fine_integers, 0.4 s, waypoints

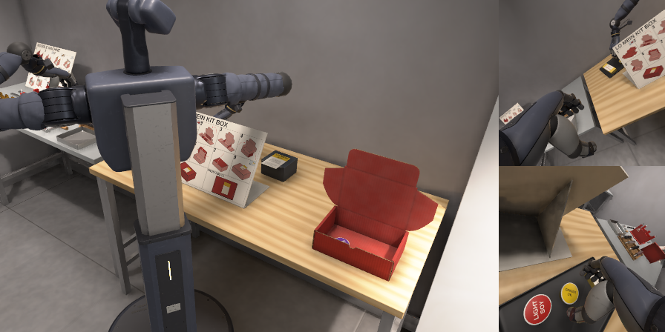R 476 -386 893, -2 -4 -100, 29 96 -4, 66, tips 15 6 124, 21 87 125, 4 87 125, -12 88 122, -27 88 110. L 419 222 1177, 6 -7 -100, -64 76 -10, 66, tips 15 -6 124, 21 -87 125, 4 -87 125, -12 -88 122, -28 -90 109. Base. Camera -1114 136 1696, 80 -34 -50, -38 -93 2
47620,-38600,89327,-4575,-30964,615,6592,1524,604,12437,2081,8695,12547,424,8697,12543,-1242,8801,12190,-2688,8795,10955,41858,22176,117705,-10591,29176,-1389,6611,1491,-609,12409,2080,-8708,12530,391,-8730,12520,-1233,-8781,12185,-2768,-8977,10860,0,0,0

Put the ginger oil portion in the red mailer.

47646,-38561,88281,-4576,-31012,636,6603,1535,539,12433,2077,8747,12544,427,8713,12545,-1241,8817,12190,-2757,9072,10880,41851,22198,117707,-10592,29179,-1392,6594,1502,-678,12409,2074,-8691,12524,396,-8778,12514,-1230,-8798,12185,-2768,-8982,10858,0,0,0
